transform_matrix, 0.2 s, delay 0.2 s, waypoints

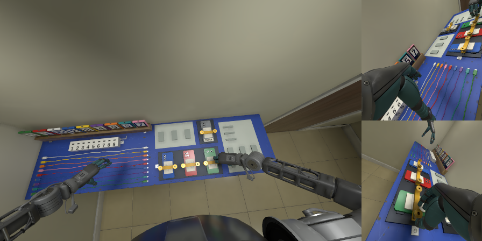R 213 -265 56, -1 0 -100, 37 93 0, 30, tips 13 24 124, 24 69 125, 6 69 125, -10 40 63. L 252 414 155, 0 0 -100, -82 57 0, 96, tips 15 12 123, 21 -106 124, 4 -106 125, -13 -107 122. Base. Head -9 69. Camera 215 -8 865, 36 -5 -93, -15 -99 0
right matrix: -0.929 0.370 -0.015 0.213 0.370 0.929 0.004 -0.265 0.015 -0.002 -1.000 0.056; gripper: 0.030; thumb: 0.013 0.024 0.124; index: 0.024 0.069 0.125; middle: 0.006 0.069 0.125; ring: -0.010 0.040 0.063
left matrix: -0.568 -0.823 -0.004 0.252 -0.823 0.568 -0.004 0.414 0.006 0.001 -1.000 0.155; gripper: 0.096; thumb: 0.015 0.012 0.123; index: 0.021 -0.106 0.124; middle: 0.004 -0.106 0.125; ring: -0.013 -0.107 0.122
base: 0.000 0.000 0.000
head: -0.151 1.199

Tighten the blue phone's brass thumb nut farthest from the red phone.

right matrix: -0.929 0.370 -0.014 0.213 0.370 0.929 0.004 -0.264 0.015 -0.002 -1.000 0.063; gripper: 0.029; thumb: 0.014 0.024 0.124; ring: -0.010 0.040 0.066
left matrix: -0.568 -0.823 -0.004 0.252 -0.823 0.568 -0.004 0.414 0.005 0.001 -1.000 0.156
head: -0.153 1.199
